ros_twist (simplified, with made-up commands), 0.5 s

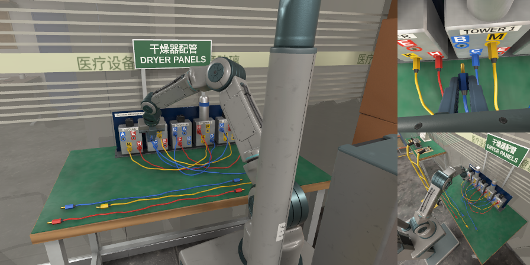R 724 156 110, 50 -5 -86, -11 -99 -1, 14. Camera -305 373 535, 85 -38 -36, -41 -91 1

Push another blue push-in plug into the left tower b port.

twist: {linear: {x: 0.030, y: -0.002, z: -0.007}, angular: {x: 0.01, y: 0.01, z: -0.04}}
gripper: {position: 0.000}
